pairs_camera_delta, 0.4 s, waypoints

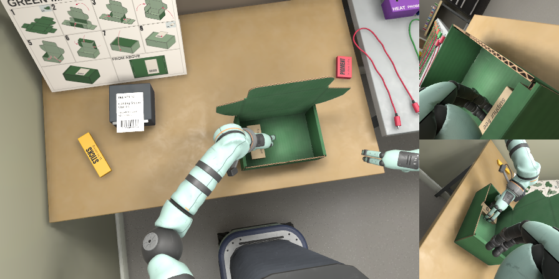R 422 50 820, 10 1 100, -98 -19 10, 63, tips 13 1 104, 17 77 105, 3 77 105. L 136 9 990, -8 0 100, -99 12 -8, 49, tips 12 -9 104, 18 -71 105, 3 -69 105. Base. Camera 1810, 0 -20 -98

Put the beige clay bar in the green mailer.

R: position x=+0 y=+0 z=+0 grip=+1 thumb thumb_x=+0 thumb_y=+0 thumb_z=+0 middle middle_x=+0 middle_y=+0 middle_z=+0 | L: position x=+0 y=-1 z=-6 rotation rx=+0.0 ry=-0.1 rz=+0.0 grip=+1 thumb thumb_x=+0 thumb_y=+0 thumb_z=+0 index index_x=+0 index_y=-1 index_z=+1 middle middle_x=+0 middle_y=+0 middle_z=+0 | base forward=+0 left=+0 turn_left=+0.0
